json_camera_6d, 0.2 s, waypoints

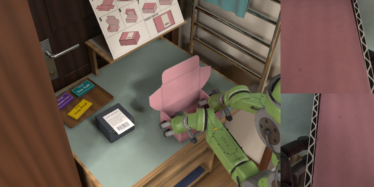R 284 42 1528, -33 11 94, -83 45 -34, 10, tips 18 -13 128, 18 13 127, -18 10 127, -18 -13 129. L 116 129 1453, -44 15 88, -78 43 -46, 6, tips 19 17 128, 18 -5 127, -18 -6 127, -18 15 130. Base. Camera 1140, -4 -71 -71
{"right": {"position": [0.284, 0.042, 1.528], "rotation": [0.457, 0.888, 0.057, -0.826, 0.447, -0.343], "gripper": 0.010, "thumb": [0.018, -0.013, 0.128], "index": [0.018, 0.013, 0.127], "middle": [-0.018, 0.010, 0.127], "ring": [-0.018, -0.013, 0.129]}, "left": {"position": [0.116, 0.129, 1.453], "rotation": [0.446, 0.892, 0.076, -0.777, 0.427, -0.461], "gripper": 0.006, "thumb": [0.019, 0.017, 0.128], "index": [0.018, -0.005, 0.127], "middle": [-0.018, -0.006, 0.127], "ring": [-0.018, 0.015, 0.130]}, "base": [0.000, 0.000, 0.000]}

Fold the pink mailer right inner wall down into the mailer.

{"right": {"position": [0.285, 0.047, 1.532], "rotation": [0.446, 0.891, 0.089, -0.829, 0.448, -0.335], "gripper": 0.003, "thumb": [0.018, -0.009, 0.127], "index": [0.018, 0.010, 0.127], "middle": [-0.018, 0.006, 0.127], "ring": [-0.018, -0.005, 0.126]}, "left": {"position": [0.116, 0.130, 1.454], "rotation": [0.440, 0.895, 0.078, -0.784, 0.425, -0.452], "gripper": 0.000, "thumb": [0.018, 0.014, 0.126], "index": [0.018, 0.004, 0.121], "middle": [-0.018, 0.003, 0.121], "ring": [-0.018, -0.003, 0.118]}, "base": [0.000, 0.000, 0.000]}
